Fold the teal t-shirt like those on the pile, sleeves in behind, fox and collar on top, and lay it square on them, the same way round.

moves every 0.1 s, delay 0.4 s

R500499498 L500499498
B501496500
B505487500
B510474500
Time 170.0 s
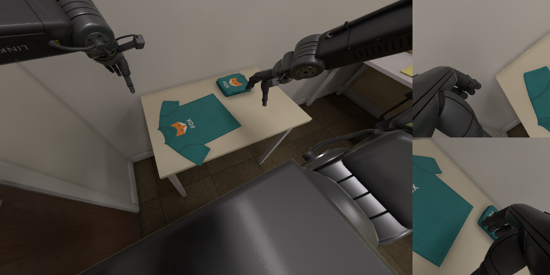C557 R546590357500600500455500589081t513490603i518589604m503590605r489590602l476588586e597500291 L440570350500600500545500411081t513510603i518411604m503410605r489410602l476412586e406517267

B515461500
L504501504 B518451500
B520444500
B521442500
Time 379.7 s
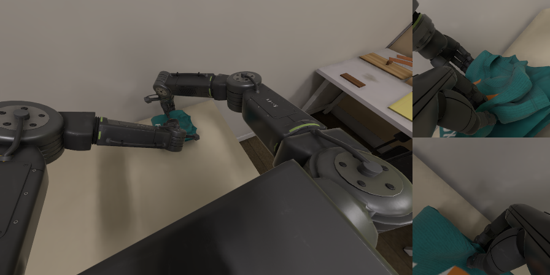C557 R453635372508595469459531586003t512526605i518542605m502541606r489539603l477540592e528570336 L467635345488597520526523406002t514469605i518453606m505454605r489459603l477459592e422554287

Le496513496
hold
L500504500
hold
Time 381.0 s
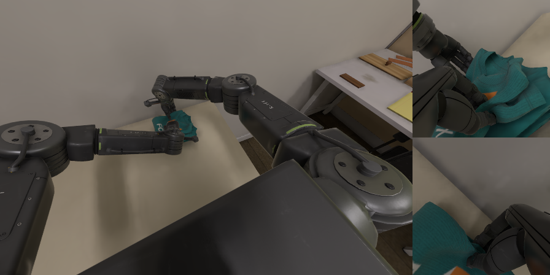C557 R453638372513595472461531587003t512526605i518542605m502541606r489539603l477540592e525571335 L467638346493597524528525407002t514469605i518453606m505454605r489459602l477459592e418563284

Rt501501498i500511500m500513500r499516500l498519501 L502499497t499504499i500491500m499490501r500489500l499486501
R499498502t501493499i500515500m500514499r500516499l500518500 L502499496t499512500i500488500m499488501r500487499l500485500
R499498502t500490500i500515499m501513499r501511500l501511499 L502498496t498514500i500489499m499489500r501491499l501491499
R499498502501500501500t500490500i500509499r501506500l502505499 Lt499510500m499494500r501492500l501495499
R499498501t500493500i500503500m500503500 L501498496t500503500i500499500m500498500l501496499
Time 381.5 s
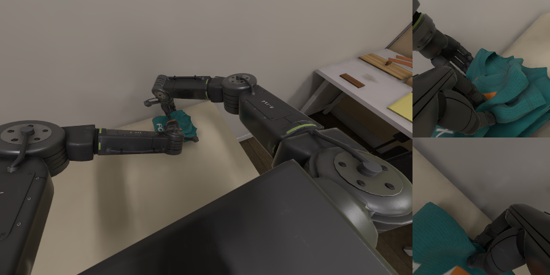C557 R453637372513595472461531587003t512526605i518542606m503542606r489540603l477541592e525571335 L467637346493597523528524407003t514469605i518453606m505454605r489458603l477458592e417563284

R499498501t500499500i500499500 L501498496i500501500r500497500
R499498501 L501498496m500501500l500498500
R499498502501500500500t500503500 L502498496
R499497502502500501500r500499500l500499500 L502498496
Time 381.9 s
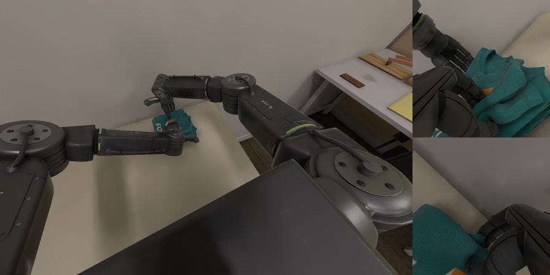C557 R453637373513595472461531587027t512520604i518560605m504559605r489558603l476559592e524571334 L468637345493597523528524407028t512481604i518440605m503441605r490443602l476442592e417563284

R499497502503500501500t501507499i500497499m500498499r500495500l500495500 L502498496499500500500
R499496502504500502500t501513497i500493499m500496499 L502497496
R499496502505500502500t501513497i500493499 L502496495498500499500
R499494502505500502500t500507499m500497500r500498500l500498500 L502495494
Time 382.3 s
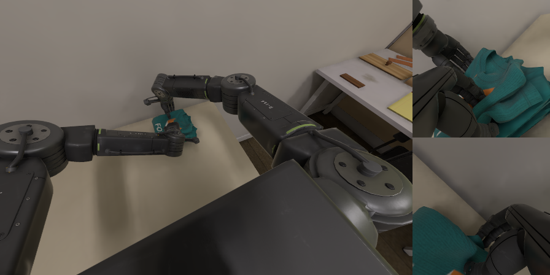C557 R452637374512595473460530587028t513519604i518559605m503559605r489559603l477560592e524571334 L468637344493597523528524407027t513481605i518441605m503441605r490441602l477439592e417563284

R499493502506500503500t500501500i500499500r500497500l500497500 L502494494498500499500
R499491502506500503500t499497501r500497500 L502492494
R499490502507500503500t499497501m500499500r500497500l500497500 L502491494498500500500
R500487501507500503500t500496502i500501501 L502488493497500499500
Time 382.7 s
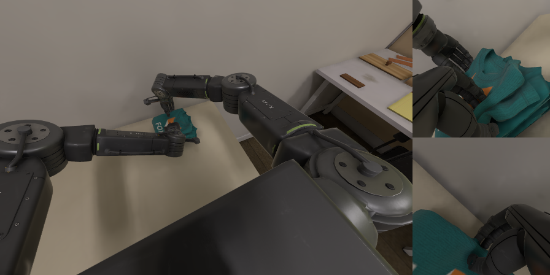C557 R452636375511597476460526588013t514529602i518553604m503556604r489554603l477556592e525570335 L469636343493597522528523407027t513481605i518441605m503441605r490441602l477439592e417563284

R500484500508500503500i500502501 L503486492495500499500e497487500
R501481500508500503500t500493501i500505501m500504501r500508500l500508500 L503482492495500498500e497484500
R502480499507499504500t500494501i500505501m500505501r500508499l500509500 L503480493495500499500
R503479499506499503500i500504500r500507499l501506499 L502480493495500499500
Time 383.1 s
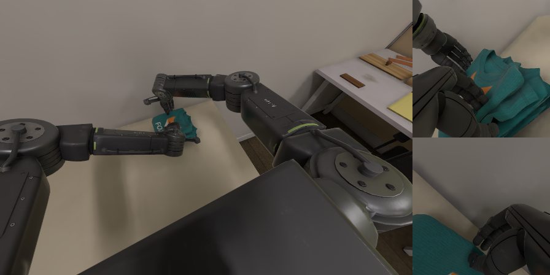C557 R451634376508598482459519589012t513529603i518552604m503554604r489551603l477553592e527569336 L469634341494598521528522406027t513481605i518441605m503441605r490441602l477439592e416561283

R504479499506499503500r500503500l500503499e510489505 L501480493495501499500
R504480497505498502500t500499500 L501481493495501499500
R506481496504498502500 L500481493496502499500
R507481494503498502500 L499483493496502499500
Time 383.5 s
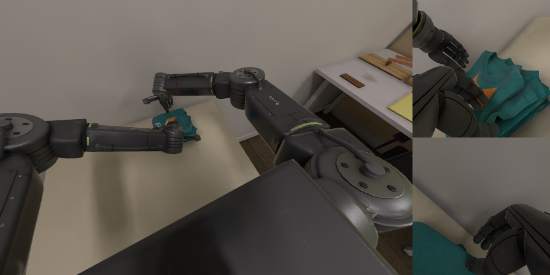C557 R451630377505599490459512590020t513523604i518556605m503556605r489554603l477556592e530567337 L470630339495599517528517406027t513481605i518441605m503441605r490441602l477439592e415557283

R508482494503498502500 L499483494497502499500
R508483494 L498485494497502499500
R507485495503499501500 L498487495497501499500
R505490496
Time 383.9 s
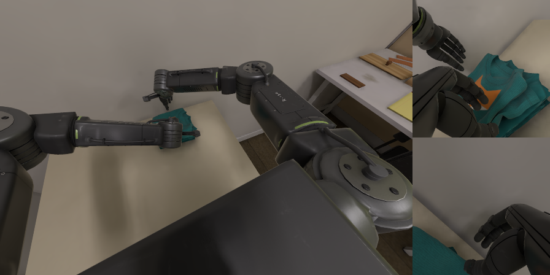C557 R452624377502600496457505590026t513520605i518559605m503559605r489559602l477560591e534564338 L471624337496599512528512405027t513481605i518441605m503441605r490441602l477439592e414553283

L499495498
hold
hold
hold
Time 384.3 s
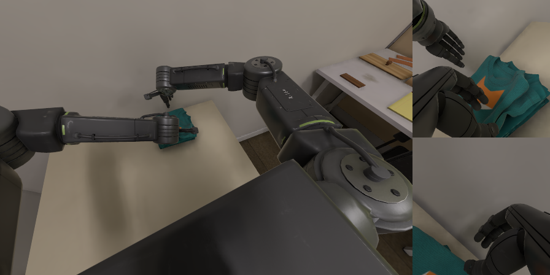C557 R454618376500600499455501590026t513520605i518559605m503559605r489559602l477561591e539561339 L470619336498600508526509404027t513481605i518441605m503441605r490441602l477439592e412550281

R506497497500499500500t500495500i500505500m500505500r500505500l500505500 L498498496t500505500i500494500m500494500r500495500l500494500e499495499
R512495496500498500500t500489500i500511500m500511500r500510500l501508500 L496496493500501500500t500511500i500489500m500489500r500489500l500490500
R518493494t500485500i500515500m500515500r500512500l500515500 L493494489t500516500i500485500m500485500r500485500l501487500
R522491493500497500500t500482500i500517500m500517500r500515500l500516498 L492492487t500518500i500483500m500483500r500483500l501487498e493486494
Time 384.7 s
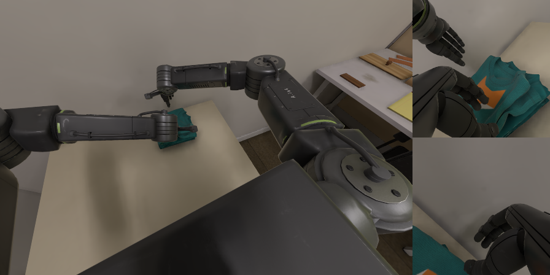C557 R455617375500600500455500589026t513520605i518559605m503559605r489559602l477561591e540561339 L470618335498600507526507404027t513481605i518441605m503441605r490441602l477439592e411549281

R525490492500497500500t500482499i500517500m500517500r500518500l500515495 L490492485499501500500t500518499i500484500m500482500r500482500l500488496e493479493
R528490491500496500500t500484498m500515500r500517500l500509496 L489491484t500514499i500486499m500485500r500485499l499488495
R531490491500496500500i500507499l500506497 L487491483499501500500t500508498r500491499
R533491490501496500500i500504499r500505499l499505497 L486491483499501500500
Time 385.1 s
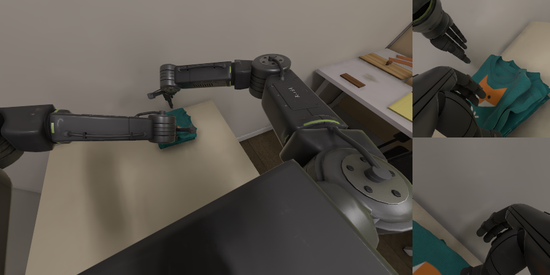C557 R459615374500600500454500589051t513508605i518572605m503572606r489570602l477574592e543560340 L469617333498600507525507403053t513493605i518428605m503428606r490428603l477426592e410547280

R534491489501496500500 L484492482l500498499
R535493488501496500500l500502499 L483493482499502500500t500501500
R537494487500496500500e537494492 L482494482
R538496486500496500500e539494490 L482495482e481493482
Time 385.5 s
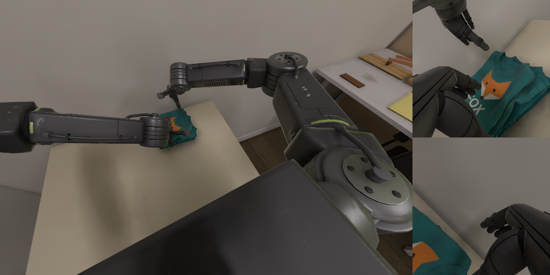C557 R467613372499600501450499587081t513490603i518587605m503589606r489589603l477586587e553559340 L465615329499600506524506403081t513509604i518412605m503411606r490410602l476413586e407542278

R538498486500495500500 L481495482e483493482
R538499485500495501500 L481496483500501500500e483493481
R538499485500494500500 L481496483
R537499485500494501500 L480497483
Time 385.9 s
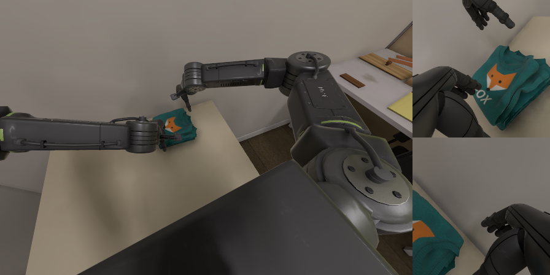C557 R478611369499600502447498585081t513489603i518589604m503589606r489590602l477587586e564558338 L460613324499600505522506403081t513511603i518412605m503410606r490410602l476412586e402540273

R536499485501494500500 L480497484
R534500485501495500500 L480498484
R533500485501495500500 L481498485
R531500486500495500500 L482498485499501500500
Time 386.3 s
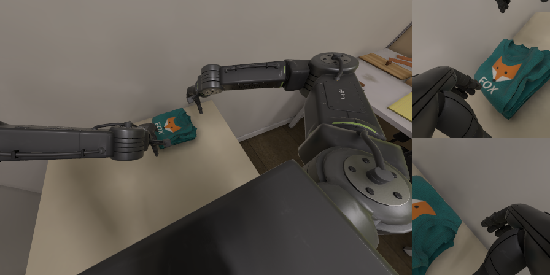C557 R489610365498600502442497582081t513489603i518589604m503589606r489590602l477588586e577556334 L454611319499600506521506402081t513510603i518412605m503410606r490410602l476412586e396538267

R529500487500496501500 L483498487
R527499487500496501500 L484499488
R524499488 L485499490
R521499490501497500500 L487499491
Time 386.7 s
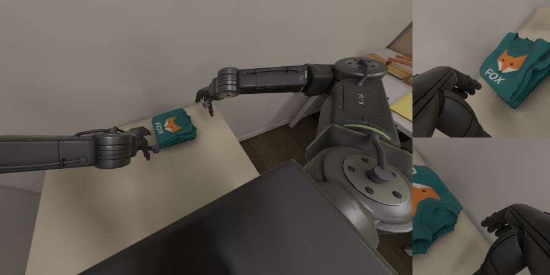C557 R499610361498600504438496579081t513489603i518589604m503589606r489590602l477588586e588556328 L449611315499600506521506402081t513510603i518412605m503410606r490410602l476412586e391537261

R514499493 L491499493
R508500495
R503500497500499500500
L499500499
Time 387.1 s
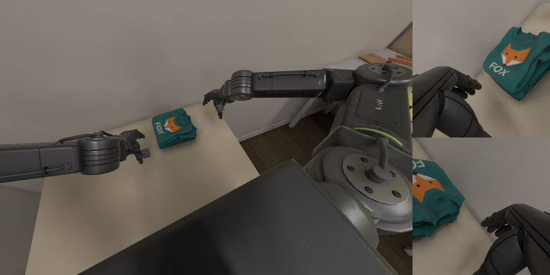C557 R508610358496600504435495576081t513489603i518589604m503589606r489590602l477588586e597556321 L444610311499600505521505402081t513510603i518412605m503410606r490410602l476412586e387537255

hold
hold
hold
hold
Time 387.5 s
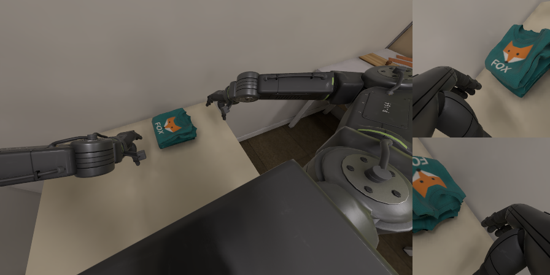C557 R511610356496600504433494574081t513489603i518589604m503589606r489590602l477588586e600555318 L442610310499600505520505402081t513510603i518412605m503410606r490410602l476412586e385537252

hold
hold
R500499499
hold
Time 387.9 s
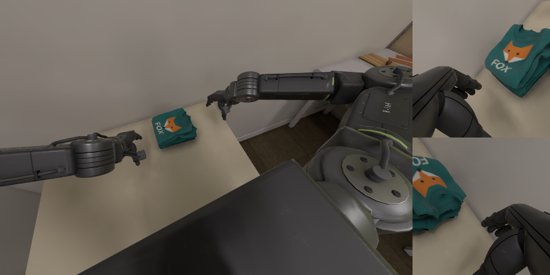C557 R511610356496600504433494574081t513489603i518589604m503589606r489590602l477588586e601555318 L442610310499600505521505402081t513510603i518412605m503410606r490410602l476412586e385538252

hold
hold
hold
hold
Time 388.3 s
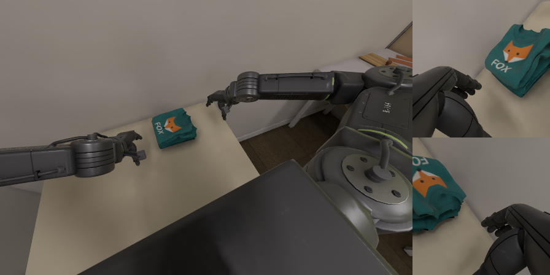C557 R511610356496600504433494574081t513489603i518589604m503589606r489590602l477588586e601555318 L442610310499600505521505402081t513510603i518412605m503410606r490410602l476412586e385538252

done
